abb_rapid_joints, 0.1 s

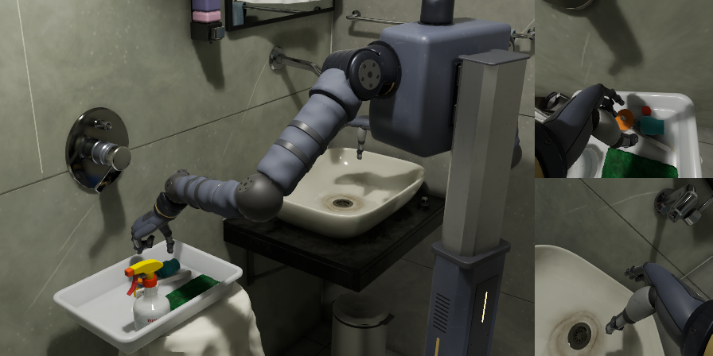R joints -3 25 -14 117 17 -44 9, 519 -182 944, 41 12 -90, 86 27 43, 96, tips 15 -12 123, 21 106 124, 4 106 125, -13 107 122, -28 104 102. L joints -13 51 0 90 28 -51 63, 442 535 830, 9 -17 -98, -65 -75 7, 43, tips 16 -6 124, 15 -86 125, 6 -43 74, -10 -40 66, -22 -39 59. Torso joints 810. Base. Camera -911 1148 1622, 75 -54 -38, -58 -81 0
T_ROB_R: MoveAbsJ [-3.3,25.2,-13.6,117.1,16.5,-43.9,8.5], vmax, fine, tool0;
T_ROB_R: g_MoveTo 96.0;
T_ROB_R: Set_thumb [15.0,-12.1,123.1];
T_ROB_R: Set_index [21.1,105.7,124.2];
T_ROB_R: Set_middle [4.0,106.3,125.3];
T_ROB_R: Set_ring [-12.5,106.7,121.6];
T_ROB_R: Set_little [-28.1,104.4,102.2];
T_ROB_L: MoveAbsJ [-12.6,51.3,0.4,90.0,27.6,-50.7,63.4], vmax, fine, tool0;
T_ROB_L: g_MoveTo 43.5;
T_ROB_L: Set_thumb [15.5,-6.4,124.4];
T_ROB_L: Set_index [15.2,-86.2,125.4];
T_ROB_L: Set_middle [6.1,-43.4,74.1];
T_ROB_L: Set_ring [-9.6,-40.4,65.7];
T_ROB_L: Set_little [-21.7,-39.0,59.2];
Set_torso [810.3];
Set_base [0.0,0.0,0.0];

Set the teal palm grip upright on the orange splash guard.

T_ROB_R: MoveAbsJ [-3.3,25.2,-13.6,117.0,16.4,-44.0,8.5], vmax, fine, tool0;
T_ROB_R: Set_thumb [14.9,-12.0,123.1];
T_ROB_L: MoveAbsJ [-15.2,57.3,-2.2,87.6,45.2,-37.3,47.7], vmax, fine, tool0;
T_ROB_L: g_MoveTo 43.4;
T_ROB_L: Set_thumb [15.5,-6.5,124.4];
T_ROB_L: Set_index [15.2,-86.4,125.4];
T_ROB_L: Set_middle [6.1,-43.4,73.8];
T_ROB_L: Set_ring [-9.6,-40.4,65.3];
T_ROB_L: Set_little [-21.6,-39.1,58.8];
